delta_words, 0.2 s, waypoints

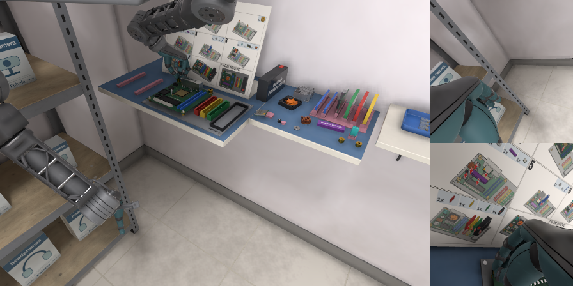R -143 447 937, 0 100 0, 94 0 35, 0, tips 14 43 121, 23 49 122, 6 60 124, -10 42 57. L -307 732 500, 0 100 -1, 34 -1 -94, 96, tips 15 12 123, 21 -106 124, 4 -106 125, -13 -107 122. Camera 1364, 0 64 77, 100 0 0

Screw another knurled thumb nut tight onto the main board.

R right 2 down 5 near 4 ccw 12 open 16t501488503i502514503m500504501r500497507 L right 1 near 2 tipaway 0
